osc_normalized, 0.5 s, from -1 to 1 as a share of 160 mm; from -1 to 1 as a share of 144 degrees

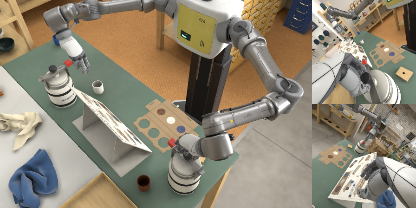R 651 -243 1184, 0 1 -100, 18 98 1, 35, tips 14 26 134, 25 77 136, 7 76 136, -11 43 71. L 653 363 1103, 2 -1 -100, 9 100 -1, 31, tips 15 -28 134, 25 -76 136, 7 -75 135, -11 -47 60. Base. Camera 1134 614 2046, -48 -42 -77, -65 76 0

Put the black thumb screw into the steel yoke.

[-0.001, -0.004, 0.000, 0.000, 0.000, 0.000, 0.33, 0.000, 0.000, 0.000, 0.000, 0.000, 0.000, 0.000, 0.000, 0.000, 0.000, 0.000, 0.000, 0.006, -0.019, -0.002, 0.002, 0.000, -0.376, 0.68, -0.005, 0.006, 0.005, 0.000, 0.000, 0.000, -0.001, 0.006, 0.003, 0.000, 0.000, 0.000, 0.000, 0.000, 0.000]
